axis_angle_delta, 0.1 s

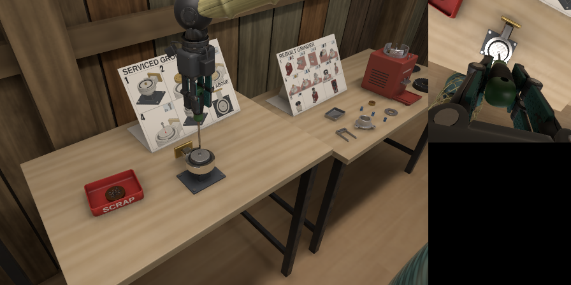R 771 119 280, 4 0 -100, 42 -91 1, 31. Camera 78 317 704, 74 -26 -62, -34 -94 -2

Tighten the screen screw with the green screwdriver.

position: 0.1 -0.1 0.2; rotation: 0.00 0.02 1.00 26.5; gripper: 2.2
